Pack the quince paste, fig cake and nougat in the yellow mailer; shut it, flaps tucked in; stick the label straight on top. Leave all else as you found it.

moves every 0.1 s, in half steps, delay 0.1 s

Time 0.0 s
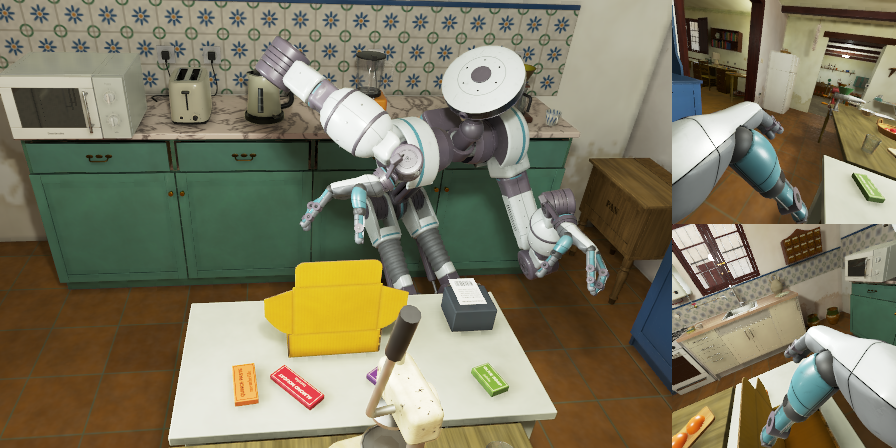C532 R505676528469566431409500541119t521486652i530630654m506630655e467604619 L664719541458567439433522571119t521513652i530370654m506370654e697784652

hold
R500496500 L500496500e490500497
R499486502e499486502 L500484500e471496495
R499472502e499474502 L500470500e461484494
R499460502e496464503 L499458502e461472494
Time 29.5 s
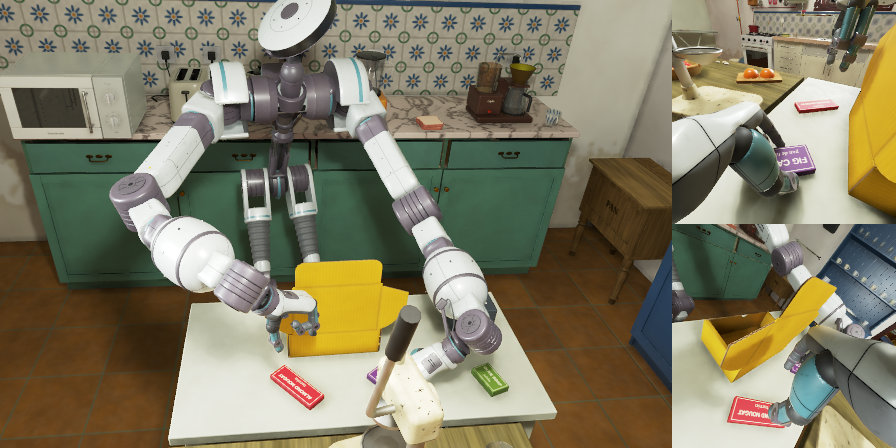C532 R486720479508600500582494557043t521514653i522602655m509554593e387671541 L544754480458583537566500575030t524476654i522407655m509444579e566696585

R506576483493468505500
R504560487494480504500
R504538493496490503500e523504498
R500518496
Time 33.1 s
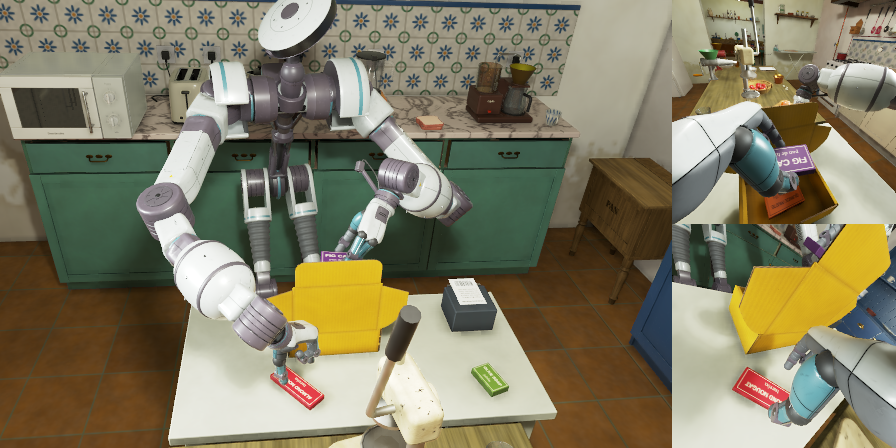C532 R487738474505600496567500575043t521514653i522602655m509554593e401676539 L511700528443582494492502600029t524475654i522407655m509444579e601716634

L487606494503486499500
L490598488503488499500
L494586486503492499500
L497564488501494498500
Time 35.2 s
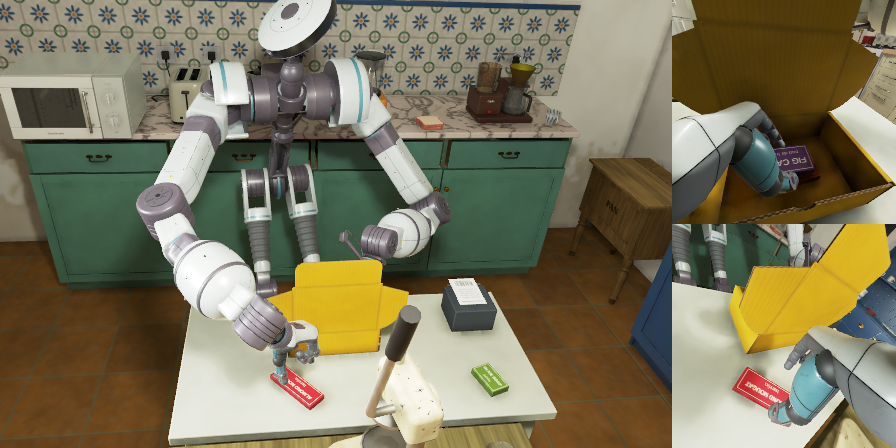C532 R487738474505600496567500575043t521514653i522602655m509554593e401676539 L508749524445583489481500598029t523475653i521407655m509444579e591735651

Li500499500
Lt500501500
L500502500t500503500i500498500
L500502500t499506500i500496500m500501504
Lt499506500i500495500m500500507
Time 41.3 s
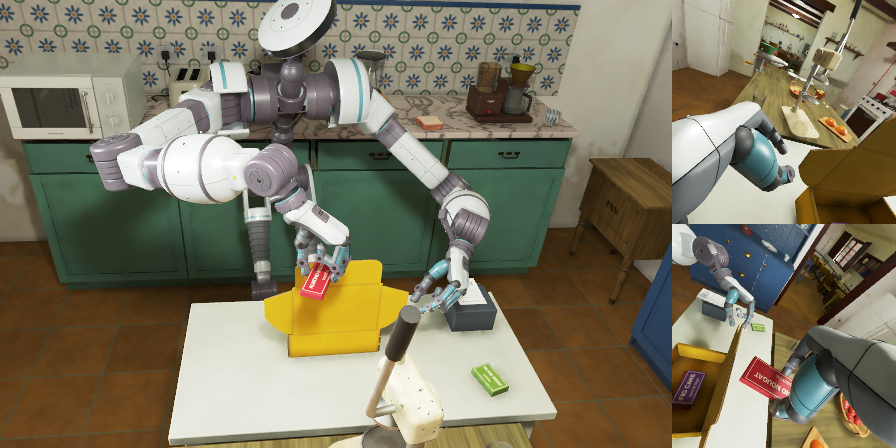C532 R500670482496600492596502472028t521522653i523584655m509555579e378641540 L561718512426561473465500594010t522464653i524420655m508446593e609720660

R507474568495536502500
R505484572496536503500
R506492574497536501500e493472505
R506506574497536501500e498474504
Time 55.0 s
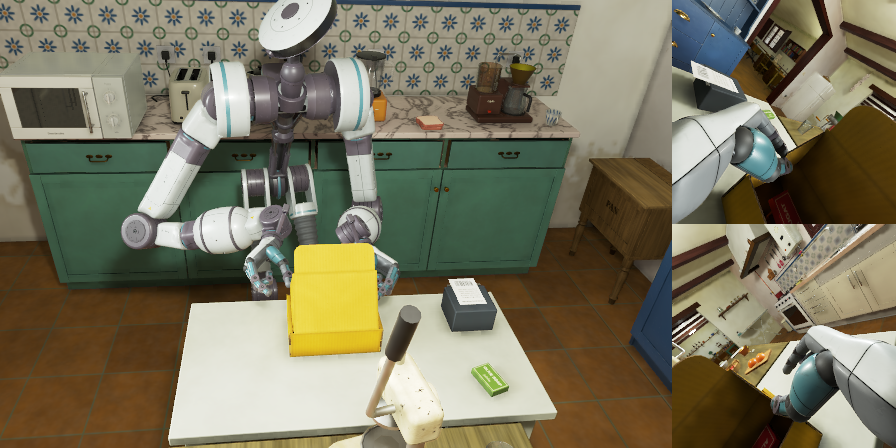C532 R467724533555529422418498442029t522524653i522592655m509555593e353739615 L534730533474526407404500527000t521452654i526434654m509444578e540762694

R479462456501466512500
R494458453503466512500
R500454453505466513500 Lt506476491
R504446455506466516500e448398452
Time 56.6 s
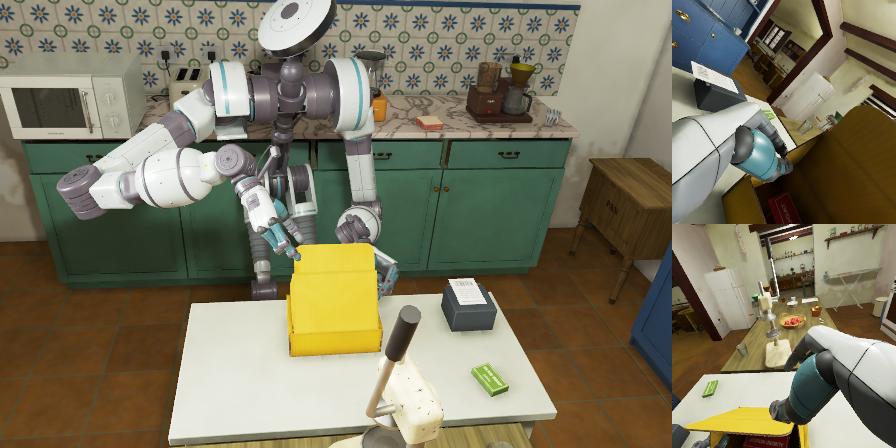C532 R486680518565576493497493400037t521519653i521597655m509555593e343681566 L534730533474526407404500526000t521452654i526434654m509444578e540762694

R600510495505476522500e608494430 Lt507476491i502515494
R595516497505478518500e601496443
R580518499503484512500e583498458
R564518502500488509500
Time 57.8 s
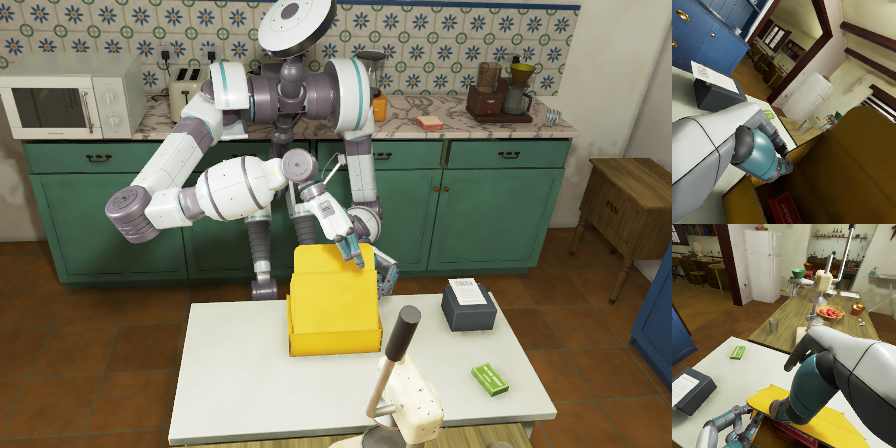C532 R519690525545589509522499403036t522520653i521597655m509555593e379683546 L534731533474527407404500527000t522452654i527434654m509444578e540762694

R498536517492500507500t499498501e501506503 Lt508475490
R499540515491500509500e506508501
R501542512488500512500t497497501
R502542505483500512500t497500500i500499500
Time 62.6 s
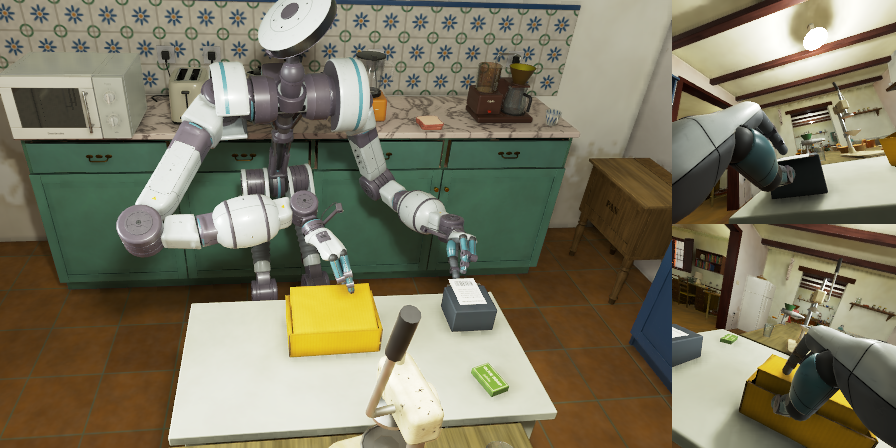C532 R517729543540586468520457412024t521528653i522590655m509554592e377702556 L601738573484542411471584545011t521465654i524420655m509445592e551750731

R497522501512498495500
R497518501509498495500i500496499
hold
R500500500504500500500e497492496
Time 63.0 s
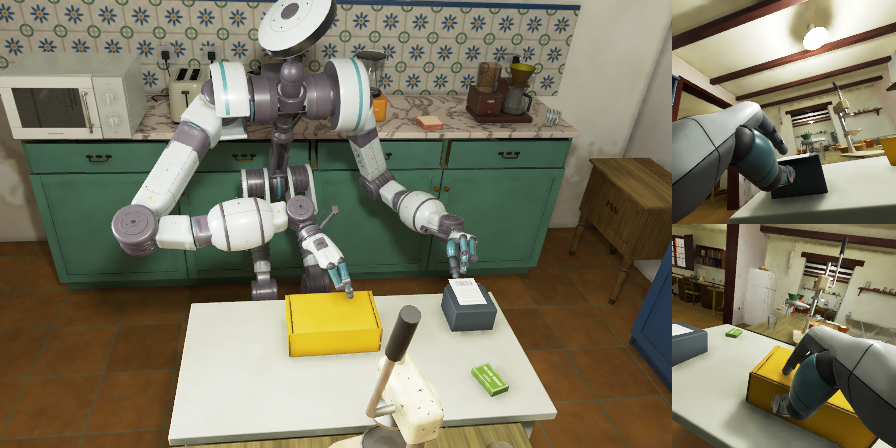C532 R516734544544587477520465409023t521528653i522588655m509554592e373703559 L601738573484542411471584545011t521465654i524420655m509445592e552749731

R501486498507498499500i500498500e498482490
R501472498510498498500i500499500e495478488
R499466497512498497500i500502500e494478490
R499466497511500496500e495478491
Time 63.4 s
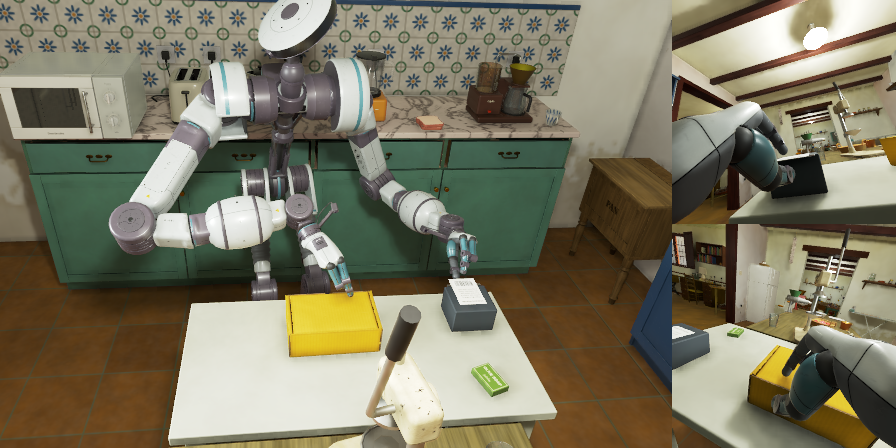C532 R516732544545587481521470407022t521527653i523586654m509554592e372701557 L601738573484542411471584545011t521465654i524420655m509445592e552750731

R499480497507500499500
R500494500i499501501
hold
hold
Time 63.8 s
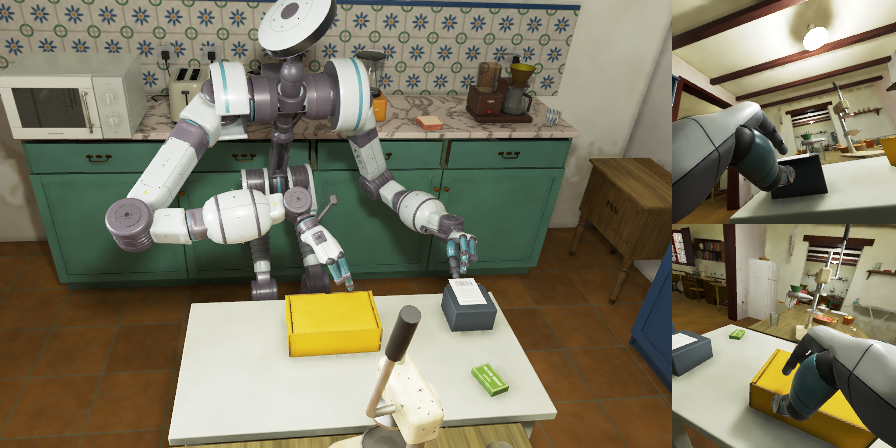C532 R516727544546588486521474406023t521527653i522588654m509554592e372697556 L601738573484542411471584545011t521465654i524420655m509445592e551749731

L501498489
L502496477t500497500i500504500
R501500498 L502496470t500494500i500507500
L502498468t500494500
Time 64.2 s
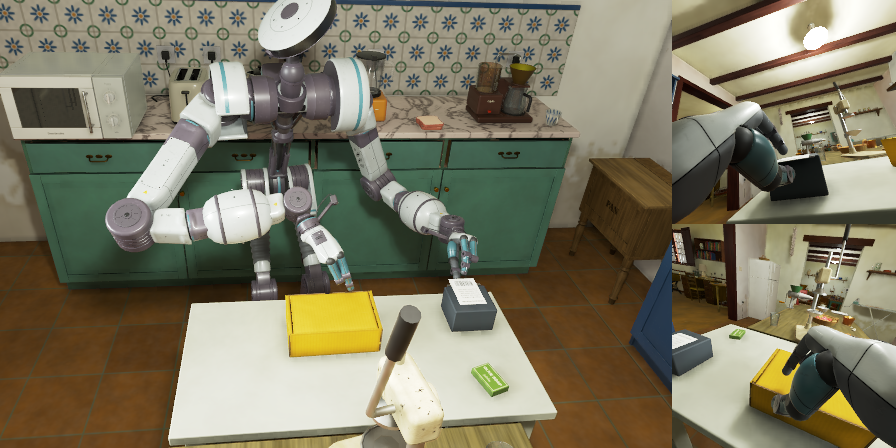C532 R516727544546588486521474406023t521527653i522588655m509554592e372698556 L601738570484542411471584545011t521464654i524421655m509445592e553750730

L502498472t500494500i501507500
L502500479t500495500i501507500
L500500487t500495500i501507500
Lt500495499i501506499
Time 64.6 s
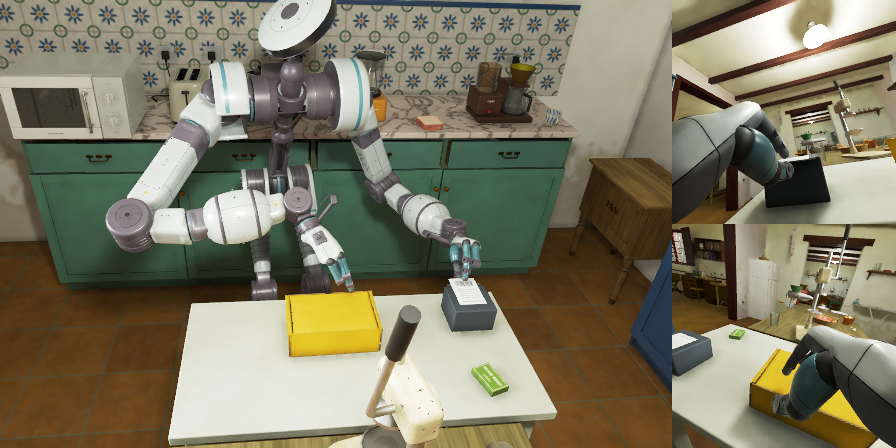C532 R516727544546588486521474406023t521527653i522588655m509554592e372698556 L602737564484542411471584545000t521457654i524429656m509445592e557750726

Lt500494499
Lt500499499
Lt500496499i501507498m500500499
Lt501492497i502512496m500501496
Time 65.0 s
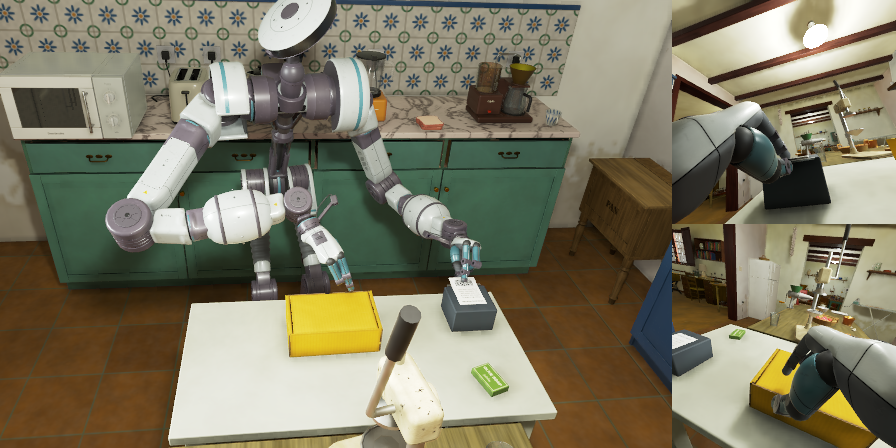C532 R516727544546588486521474406023t521527653i522588655m509554592e372698556 L602737564484542411471584545000t521453653i525433656m509445592e558750725

Lt501489496i502514495
L501500503m500500496
Lt501490497m500500496
Lm500500496
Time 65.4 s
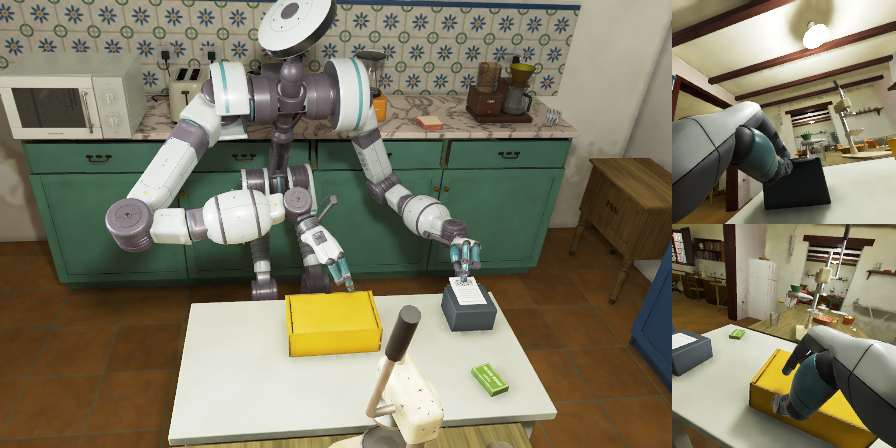C532 R516727544546588486521474406023t521527653i522588655m509554592e372698556 L602737563484542411471584545000t521452652i525435655m509446588e558750725

Lm500500496
Lm500500496
R495498496501500498500t500503500i501495500 L502496505m500500496
R487498485504500495500t500507500i501494500 L501488507
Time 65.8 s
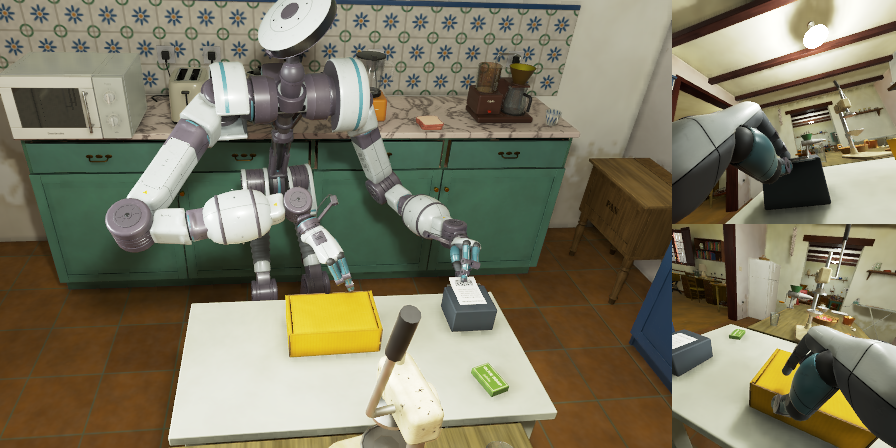C532 R516727544546588486521474406023t521527653i522588655m509554592e372698556 L602737564484542411471584545000t521452653i525435655m509446583e557750725

R474496472509498491500t500510500i501493500 L501478512m500499497e516488517
R460494458512498488500t500509500i501494500 L499472515e519484520
R453494450515498487500t500503500i500494500 L497464516t501494498i502510497m500499498e524480523
R453494446516498486500t500503500i500496500 L497458519t500495499i501508498m500499499e530472530
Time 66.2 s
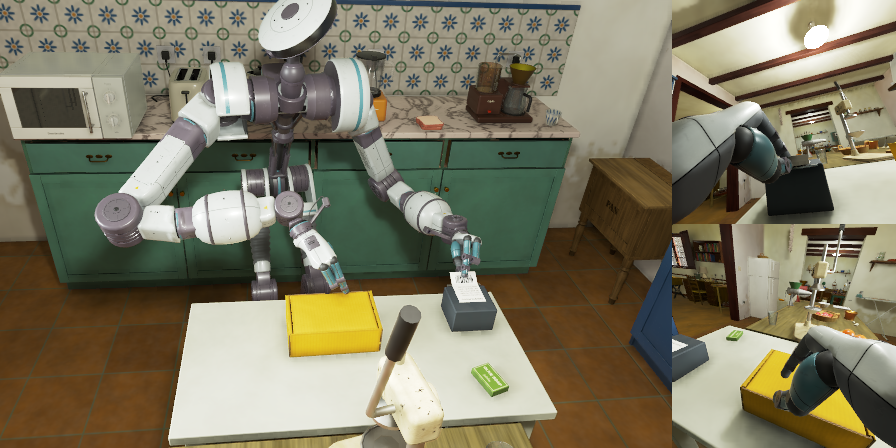C532 R512726538551586492520479404011t521536653i523581655m509554592e363694559 L602733566484542411471584545000t522451652i525435655m509445579e560748728

R454494444516498486500t500503499i500494498 L497454521e533468534
R453492446516498486500t500499500i500499500 L498448523t501494498e534464535
R452494448515498487500t500501500i500501500 L489450519e537462534
R452496448515498487500 L477452511e541458531
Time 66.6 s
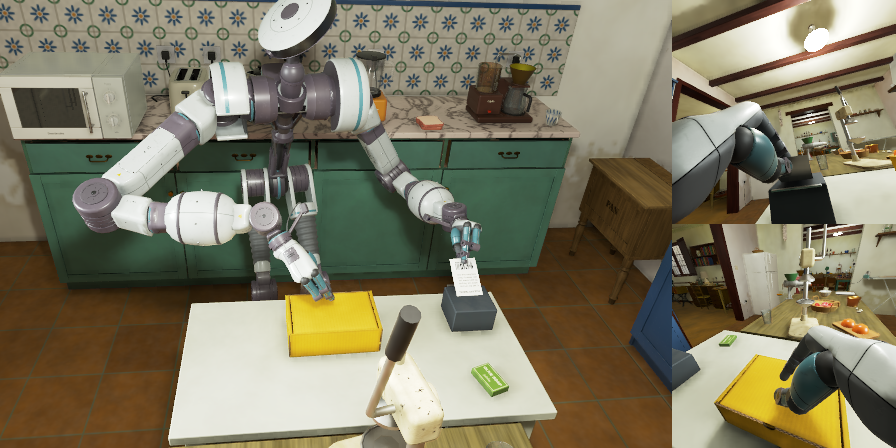C532 R502725527559580503520488403005t522539653i524575654m509554592e349686564 L601723570484543411471584545000t521452653i525436655m509444578e568741736

R453496446516498486500t500501500 L455462496e545460522
R454496444516500486500 L430476475t501492498i502509497e554462504
R459496451514500489500 L411488459e567462486
R469496463511500492500 L406492452t501491497i502510496e576462468
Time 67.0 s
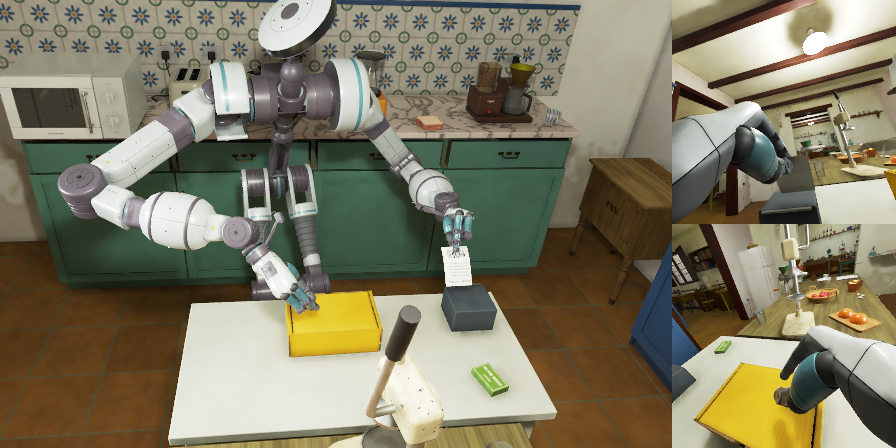C532 R492723516567573513521498402006t522539653i524577655m509554592e339679568 L591716569484543411471584545000t522452653i525436655m509444578e579731740

R481498480507500495500 L404496451t501490497i501511496e576466453
R493498492 L403496453i501512496e566478439
L403496453e550494429
L403498453e532512420
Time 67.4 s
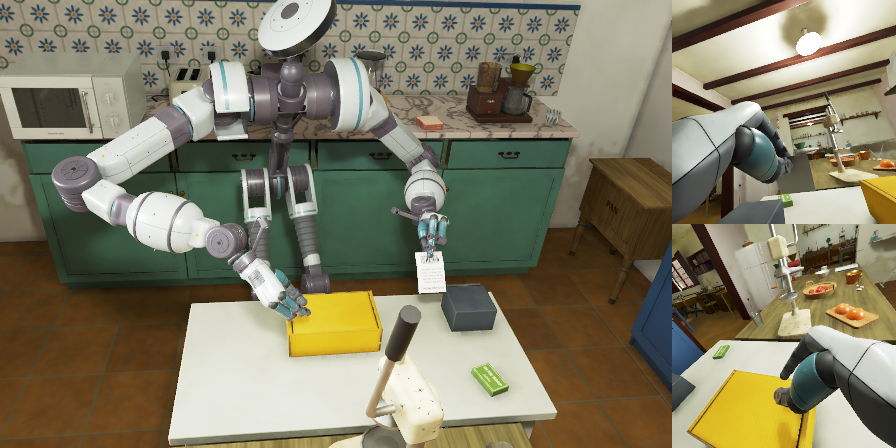C532 R488722511570569517521502402006t522539653i524577655m509554592e337675570 L571714559485542411470584545000t521451653i525436655m509444578e594724730

L403496453e514526416
L403496453e497538414
L403496453e482546413
L403496453e469550414
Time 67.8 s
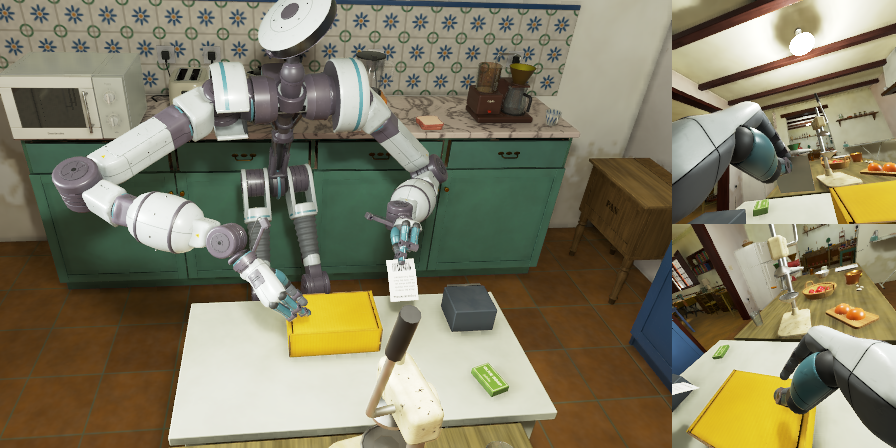C532 R488722511570569517521502402006t522539653i524577655m509554592e337676570 L550714549485543411470584545000t521452653i525437655m509444578e597730712

L403496453e458552413
L403496453500500500500e451550414
L402496454e443548416
L402494454e436546417
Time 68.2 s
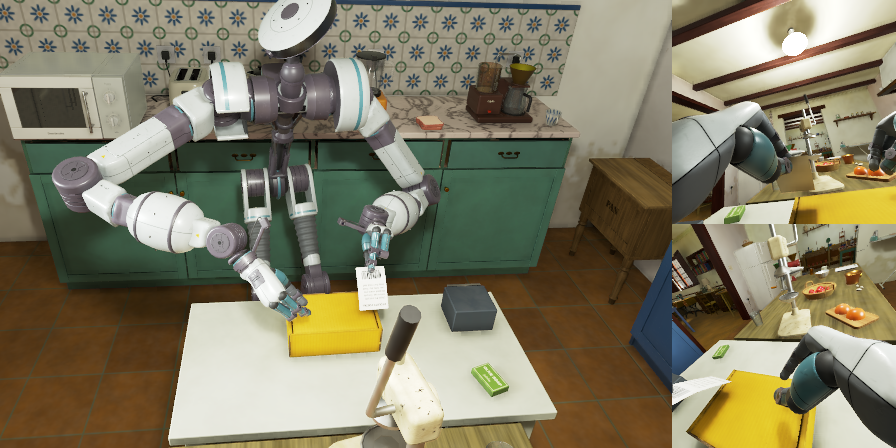C532 R488722511570570517521502402006t522539653i524577655m509554592e337676570 L529714539485543411470584545000t521452653i525437655m509444578e588742694

L412500457e437540429
L428506465e444532446
R500500500 L451518478e455522474
L475536492e470516503
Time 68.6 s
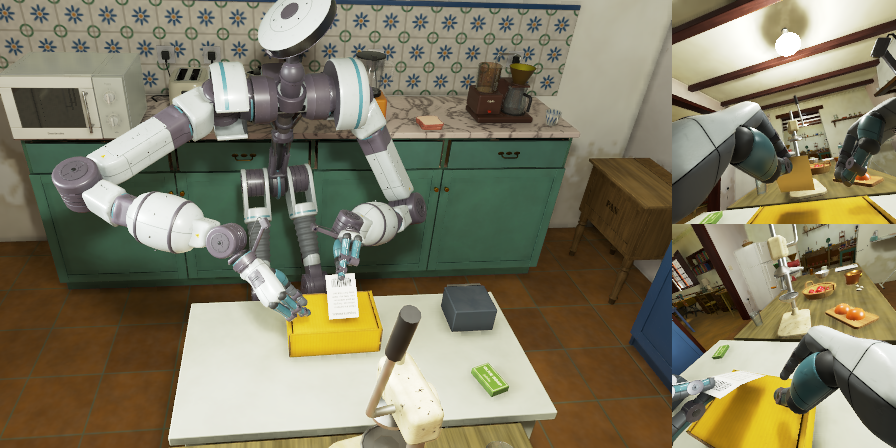C532 R488722511570569517521502402006t522539653i524577655m509554592e337675570 L510713529486542411470584545000t521452653i525437655m509444578e574751678

L490542506
L497540516
L497530519
L498530521
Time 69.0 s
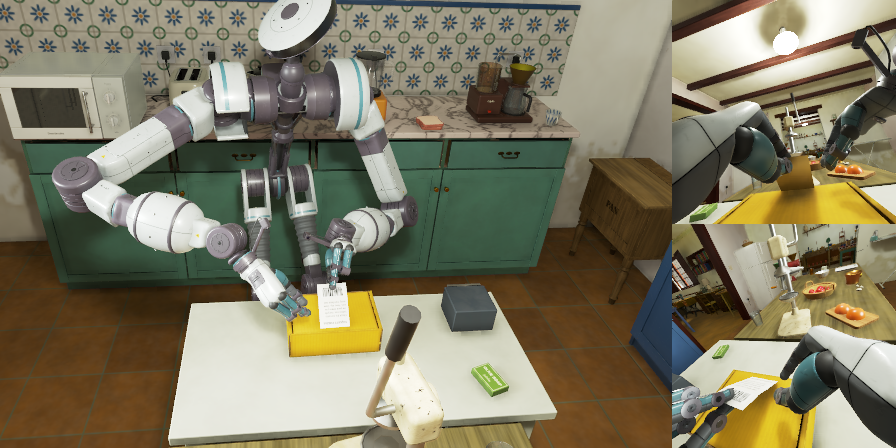C532 R488722511570569517521502402006t522539653i524577655m509554592e337676570 L506721530485542411470584545000t521452653i525437655m509444578e568754682

L497526519t502489496i502510496
L499522515e498500521
L500516509
hold
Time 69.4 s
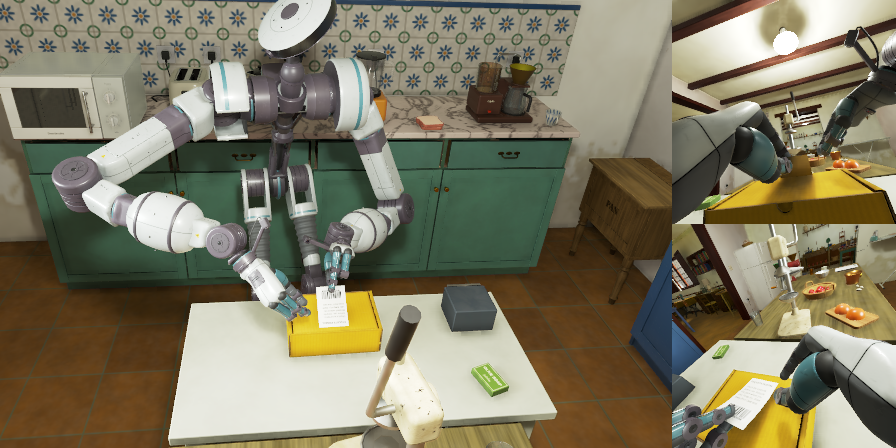C532 R488722511570569517521502402006t522539653i524577655m509554592e337676570 L506727534485542411470584545000t522451652i525436655m509444578e567755688

hold
hold
hold
R513504504 L500500500504500500500
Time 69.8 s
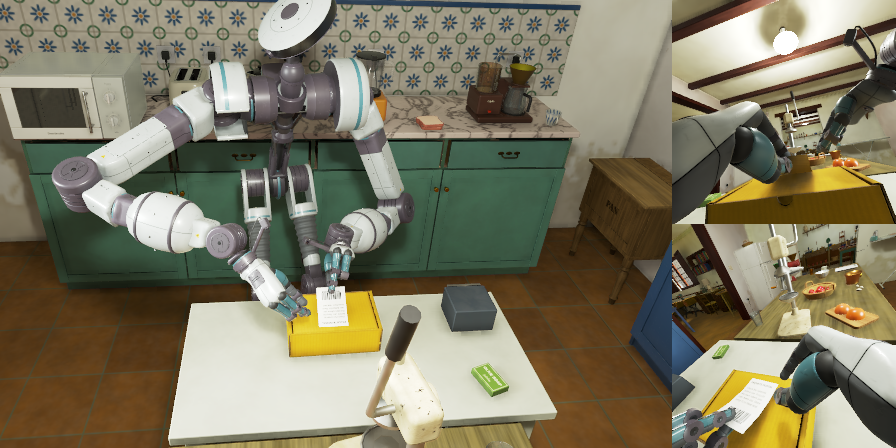C532 R488722511570569517521502402006t522539653i524577655m509554592e337676570 L506728534485542411470584545000t522451652i525436655m509444578e567754689

R530506508498500499500 L499500497511500501500
R550510511 L501502494519498503500
R565514514497498501500 L502504492527498504500
R571516515496500500500e554536471 L502506492531498504500
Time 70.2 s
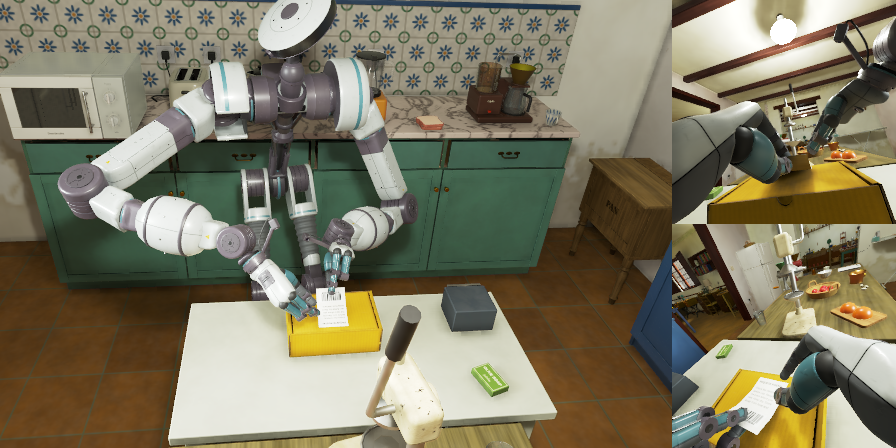C532 R495724513570569517522501402006t522539653i524577655m509554592e341679567 L506729534485551415469579553000t522451652i525436655m509444578e569753685

R566516515 L500506491530498503500
R545518513498500499500 L499504493523498502500
R522522511 L499502497515500501500t501493498i501509497
R505524509498500499500 L499498497509500500500t500498499i500503499
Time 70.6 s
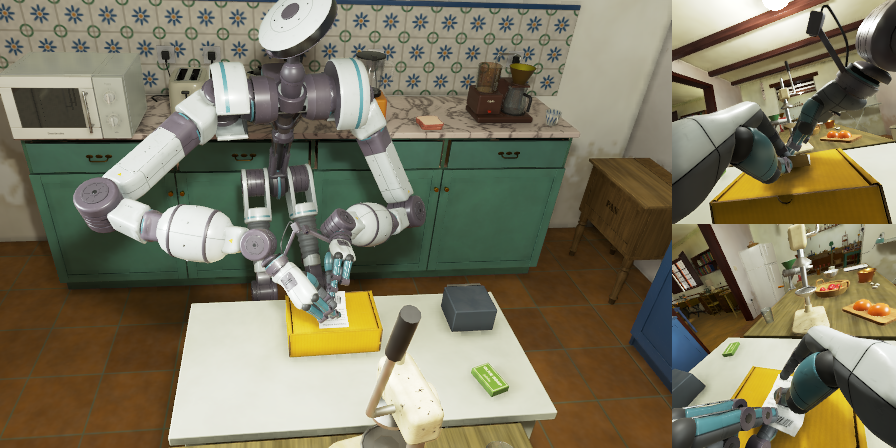C532 R507728516570570516522500402006t522539653i524577655m509554592e351687562 L506730532485566426466567566000t522451652i525436655m509444578e574751676

R497526510 L501496498t500501500i500499500
R496522507 L502496496500500500500
R497522505 L502494496i500498500
R500518504t497498501 Lt501499499
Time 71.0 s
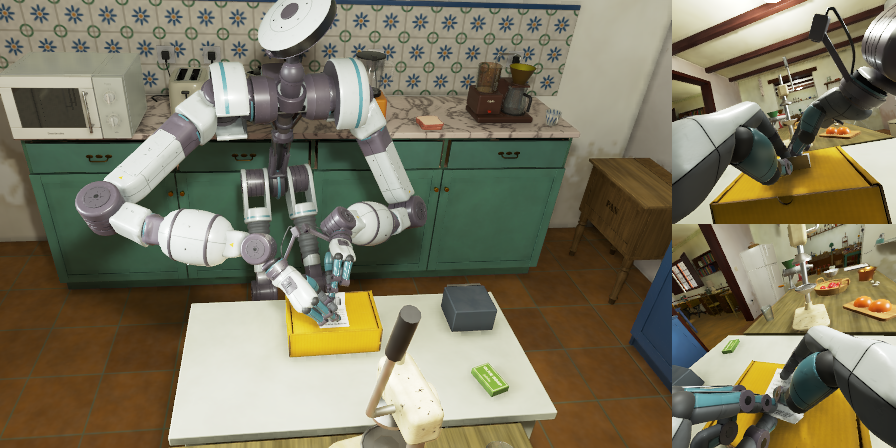C532 R507732517571569515522499402004t524541653i524577655m509554592e351690564 L506730532485568428466565568000t521454653i525437654m509444578e575750674

R500518504t496498501 Lt501500499i500494501
Rt497500500i500498500 Lt501504499i499486501m500501504
Rt497503499i500495499m500500497 Lt501506499i498483500m500502508
Rt497502499m500499496 Lt501506499i497484500m500502509
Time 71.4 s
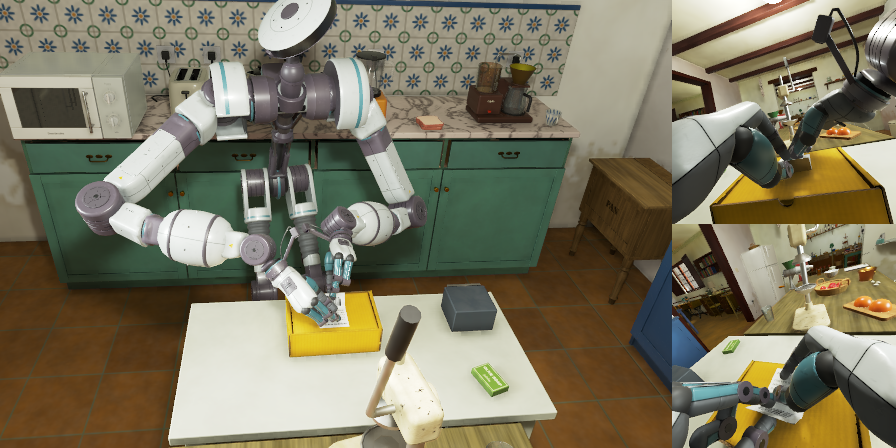C532 R507732517571569515522498403004t524541653i524577655m509554592e351691564 L507730532485568428466565568002t520460653i525429654m509445581e575750673

Rt497500500i499498500 Lt502504500i499495501m500500507
R500512500m500500497 L500496500i500502501m500499505
R500510500499500502500m500501499 Lt503500500m500500503
Rt497498500i500502500m500501500 L502496501i500504500m500500503e509494495
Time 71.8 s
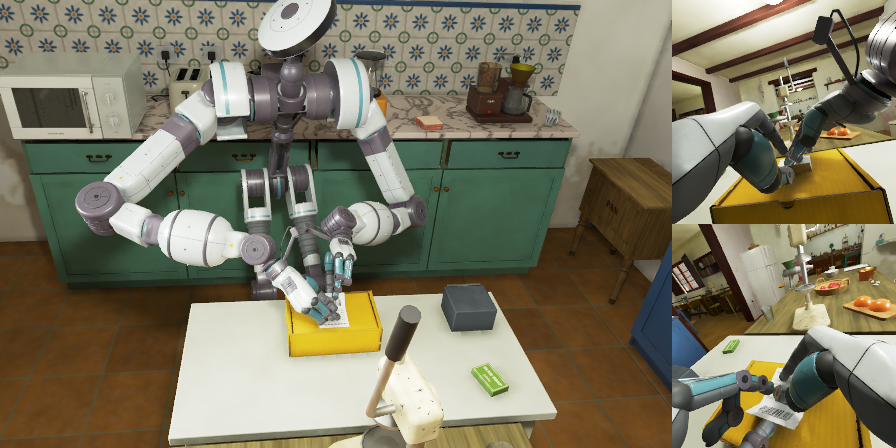C532 R507732517571569515522498402001t525542653i524573654m509554588e351691564 L507729532485567428467566568012t520466653i524421655m509446590e575750673

R500510500499500502500m500500502 L502496501t503498500
R500508500 L500496504502500501500t503497500m500500502
Rm500500502 L499498511505500503500t503496500
L498498513506500501500t503495500
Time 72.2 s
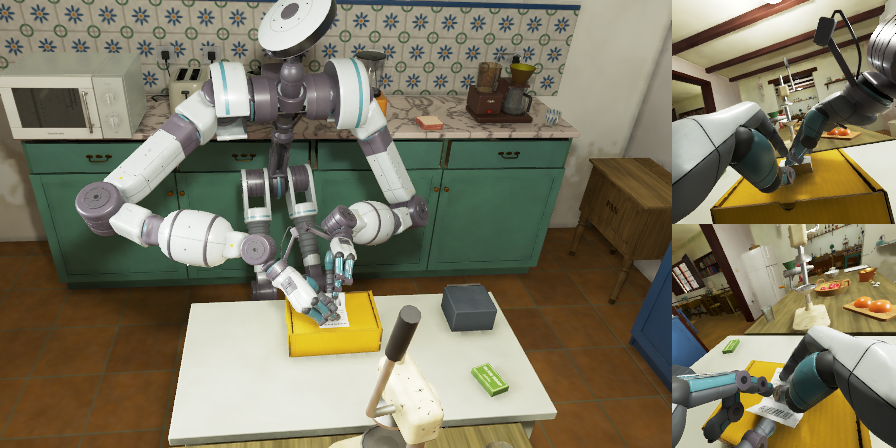C532 R507732517571569514522498403001t525542652i525574654m509554589e351691565 L507729532485568428466565568010t521466653i524424655m509446592e576749672

Rt496500500i499501500 L497496510506500501500t503495500
Ri499500500m500500499 L498496508508500502500
Rt497502500m500500497 L499496506510500503500t502496500
Rt497503500i500499500 L499498506511500501500t502496499
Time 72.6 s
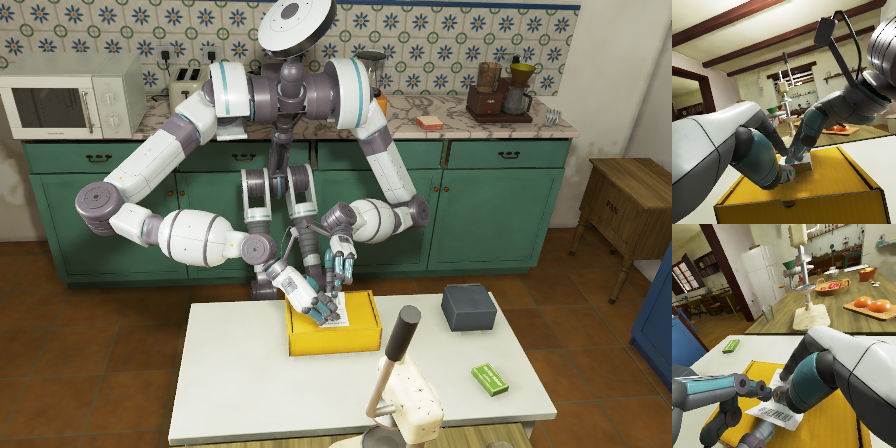C532 R507732517571569515522498403003t525540653i524573654m509554590e351691565 L507729533485571432465561571008t522463654i524424655m509446593e577749671

Rm500500497 L499496506511502501500
Rt497502499i500501500 L499496506510502503500
Rt497501499 L499496506508500502500
Rt496500500i499503501m500500501 L499496506508500502500
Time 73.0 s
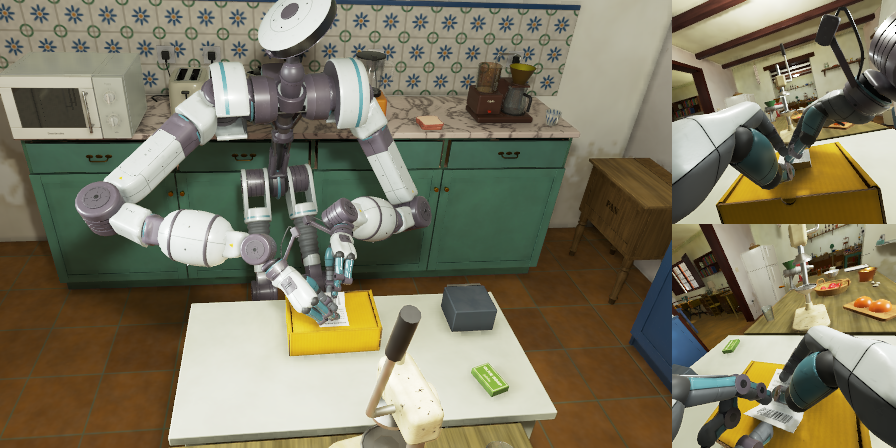C532 R507732517571569515522498403002t525541653i524572654m509554586e351691564 L507730534484576437465555576006t522461653i524424655m509446593e578748669

Rm500500502 L499496506508500502500t501499499
Rt496501500i499502501 L499498506508500502500
L500502504509500500500t499501500
Rt497500500 L501502503
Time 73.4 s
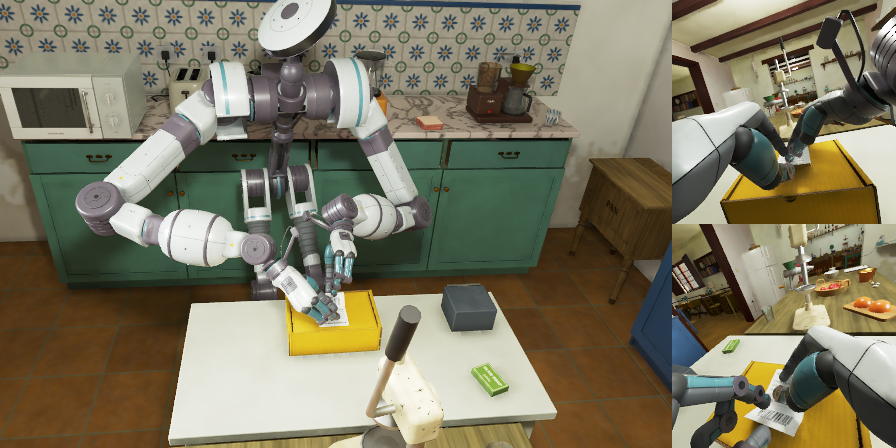C532 R507732517571569514522497403002t524541653i524572654m509554588e351691565 L506729536483579441465551579005t523460653i524424655m509446593e578747667

R500508500504500502500i499503501m500500501 L500502504504500500500t498500501
R499508497505500503500t497499500 L498500513e505498503
R499508497508500502500m500500502 L498498517e506498510
R499508497508500502500 L497498519e503500512
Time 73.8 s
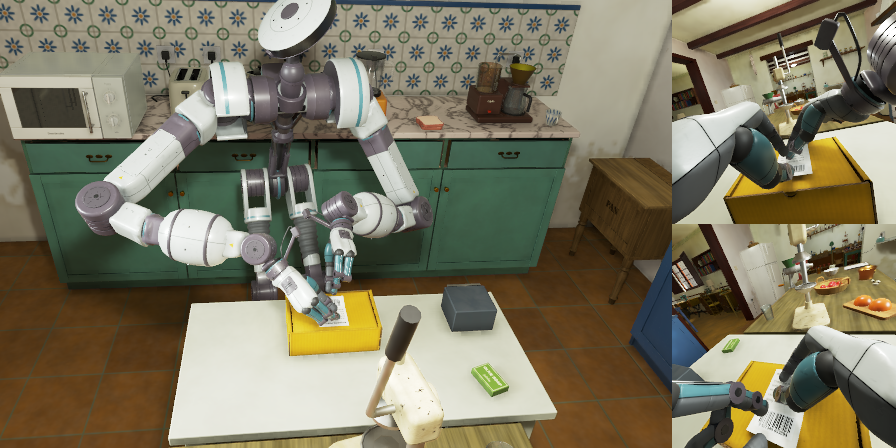C532 R507732517570569516522500402002t523541653i524572654m509554589e351690564 L506729538483580443465549580005t521460653i524424655m509446593e579747666

R500508500508500502500i499504501 L497498514e502500510
L498500508
R500510500m500500501
Rt500499500i499505501m499500503
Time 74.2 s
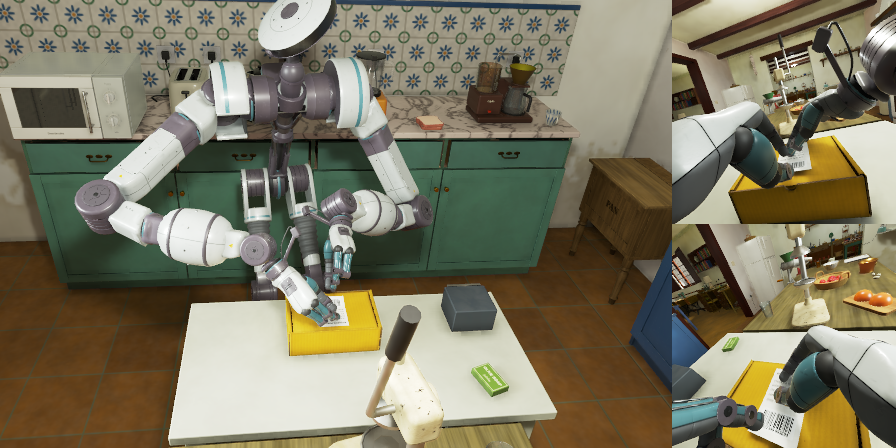C532 R507732517570569519522504403003t522540653i524573654m509554590e351689563 L506729541483581443465549580005t521460654i524424655m509446593e579747668

Ri499506501
Ri499507501 L501500498
Ri499508501
Rt499499500i498508502 L502500496
Ri498508502
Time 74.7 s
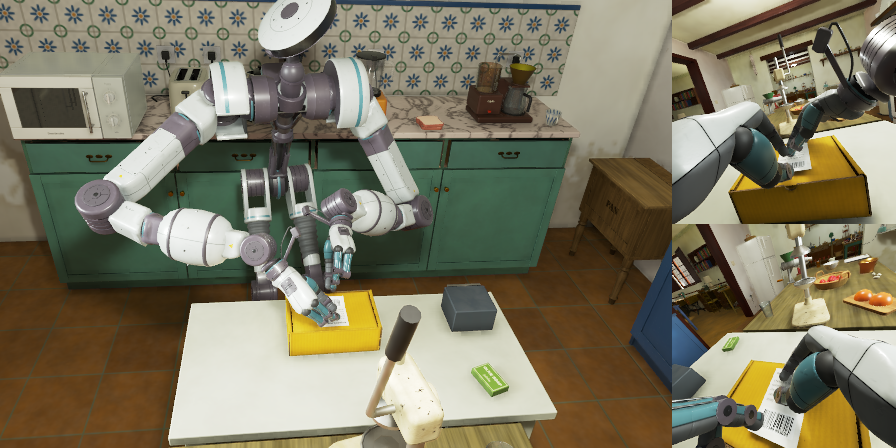C532 R507732517570569519522504403003t522540653i525574653m508554593e351689563 L506729541483581443465549580005t521460654i524424655m509446593e579747668

Ri498509502
Ri498509502
Ri498510502
Ri497510503
R499508497i497511503 L504500502t500502500i500498500
R499504497i497511503 L506498510496500500500t500506500i499494500
R501500498499500502500i497511502 L514494518494500499500t500509500i499491500
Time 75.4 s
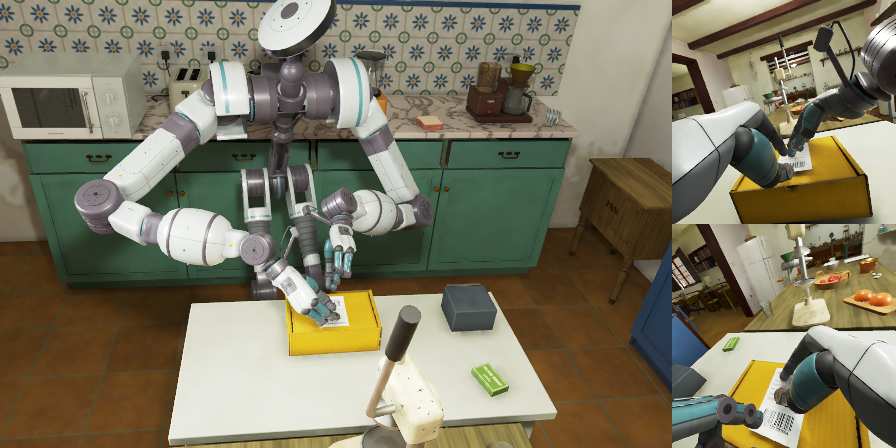C532 R507731518570569519522504403005t521539653i524575655m508554593e351689563 L506728541483580443465549580006t521461654i524423655m509446593e579747668

R499496502 L521492526491500500500t501511500i499489500
R496492513496500500500i498508501 L528490529489500499500t501511500i499489500
R492490530493500501500i499504500e485502513 L531490528490500497500t500511500i499489500e534482545
R490494539494500499500i500496499e483506516 L535488524492500498500t500510500i499490500e538476541
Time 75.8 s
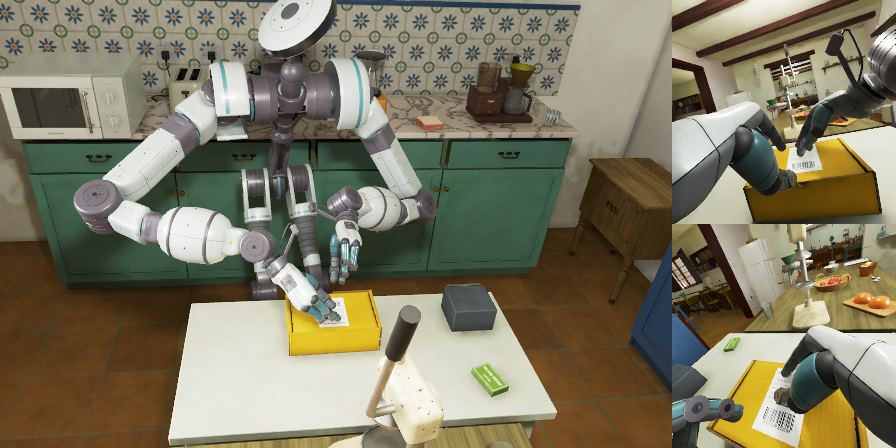C532 R506730519570569517522501403010t521539653i522585657m508554593e350689564 L511726546484576437465555576025t522474654i522410655m509446593e583745677

R492504539i501492498e486510515 L540486522491500500500e538472545
R496512527e492510512 L548486521491500500500i500497499e541468549
R499514515500500500500e496508507 L555486520490500497500e543464552
R499514506i500498500 L553486519490500497500e542462551
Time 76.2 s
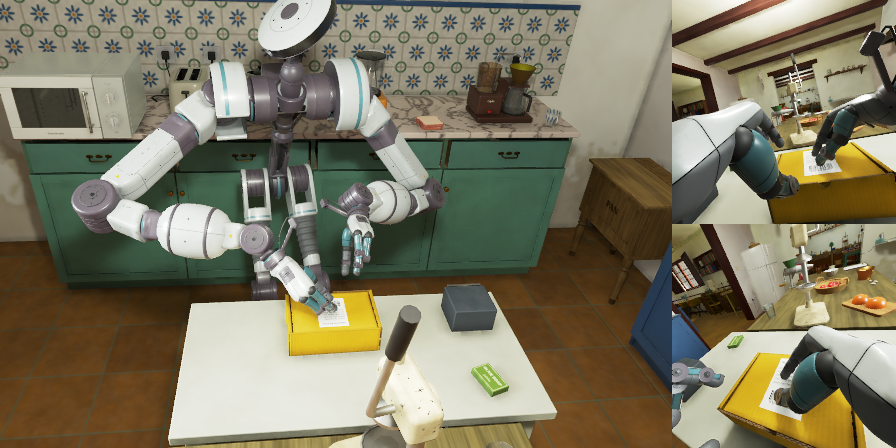C532 R505731526570570515522499402007t521539653i523578655m508554593e347691567 L520723551484572433466560572037t522482654i522402655m509446593e592739687

R501510503i500499500 L550486520492500498500e539460548
R500510500496500500500 L543488517494498499500e531464542
R499510502489500499500 L537490511494498499500e524472534
R499508502487500498500 L523494507e515482523
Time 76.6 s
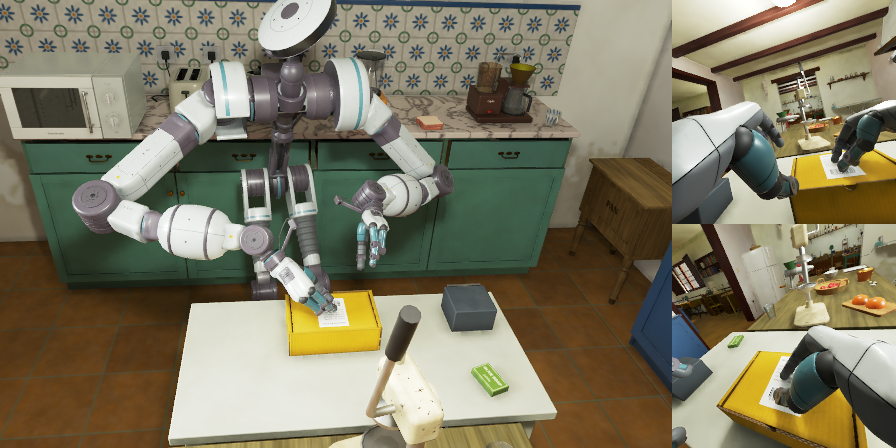C532 R505732527571570513522496403006t523539653i524577655m508554593e347692568 L530719555485568429466564569037t521482654i522402654m509446593e601731697

R502508501491500500500 L512498503e506492510
R503508499493500501500 L505500498
R503508499496500500500t496500501 L502502496500500500500
R503506499t495500501
